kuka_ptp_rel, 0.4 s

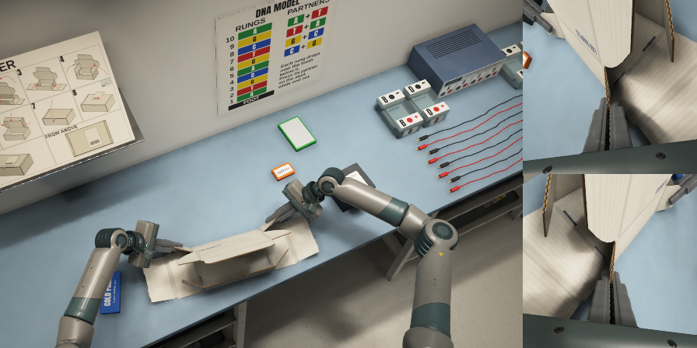R joints 76 40 -79 84 108 -60 -95, 706 -113 42, 8 66 -75, 74 46 49, 2. L joints 74 45 -75 80 113 -66 -105, 707 193 43, 7 -66 -74, -73 47 -50, 2. Torso joints 621. Base. Camera -51 261 1685, 48 -21 -85, -32 -94 5

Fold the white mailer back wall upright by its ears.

R: PTP_REL {A1 4.29, A2 3.36, A3 -8.21, A4 7.49, A5 -2.59, A6 9.64, A7 39.88}
R: GRIP(0.0)
L: PTP_REL {A1 3.65, A2 4.06, A3 -7.67, A4 8.11, A5 -1.58, A6 9.97, A7 38.72}
L: GRIP(0.0)
SET_torso({t1 -1.5})
